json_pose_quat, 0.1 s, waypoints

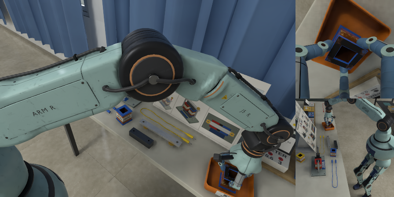R 291 -576 857, 1 0 -100, 100 -7 1, 48, tips 0 -30 144, 30 15 145, -29 15 145. Base. Camera -102 -390 1423, 73 24 -63, 36 -93 5
{"arm": {"position": [0.291, -0.576, 0.857], "rotation": [0.002, 0.730, 0.683, 0.003], "gripper": 0.048, "thumb": [0.000, -0.030, 0.144], "index": [0.030, 0.015, 0.145], "middle": [-0.029, 0.015, 0.145]}, "base": [0.000, 0.000, 0.000]}

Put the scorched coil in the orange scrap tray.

{"arm": {"position": [0.291, -0.576, 0.858], "rotation": [0.001, 0.731, 0.683, 0.003], "gripper": 0.051, "thumb": [0.000, -0.032, 0.144], "index": [0.032, 0.017, 0.145], "middle": [-0.031, 0.016, 0.145]}, "base": [-0.001, 0.000, 0.000]}
